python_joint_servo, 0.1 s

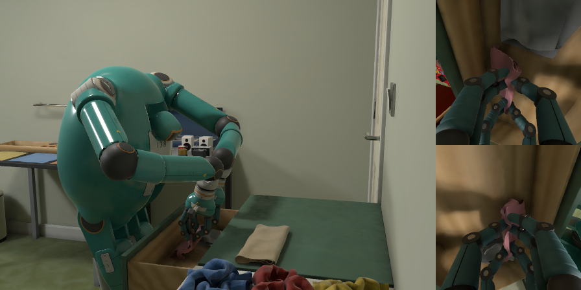R joints 48 56 -63 110 82 -82 -120, 298 -185 772, -31 15 -94, -95 0 32, 0, tips 0 -9 145, 12 7 145, -12 5 148. L joints 72 10 -78 79 -97 79 81, 298 -109 772, -30 -9 -95, 95 -1 -30, 0, tips 0 11 145, 12 -6 146, -12 -5 147. Torso joints 487. Base. Camera 758 -1509 1299, -27 95 -17, 96 27 -1
right.servo_j([0.840, 0.978, -1.091, 1.923, 1.438, -1.433, -2.090])
right.gripper.move(0.000)
right.move_thumb(0.000, -0.009, 0.145)
right.move_index(0.012, 0.007, 0.145)
right.move_middle(-0.012, 0.005, 0.148)
left.servo_j([1.253, 0.178, -1.363, 1.385, -1.691, 1.379, 1.414])
left.gripper.move(0.000)
left.move_thumb(0.000, 0.011, 0.145)
left.move_index(0.012, -0.006, 0.146)
left.move_middle(-0.012, -0.005, 0.147)
torso.move(0.487)
base.move(0.000, 0.000, 0.000)

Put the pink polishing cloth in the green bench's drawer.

right.servo_j([0.828, 0.968, -1.098, 1.903, 1.387, -1.396, -2.105])
right.move_thumb(0.000, 0.004, 0.139)
right.move_index(0.012, 0.000, 0.143)
right.move_middle(-0.012, -0.008, 0.142)
left.servo_j([1.247, 0.178, -1.382, 1.372, -1.733, 1.347, 1.406])
left.move_thumb(0.000, -0.002, 0.140)
left.move_index(0.012, 0.003, 0.143)
left.move_middle(-0.012, 0.007, 0.142)
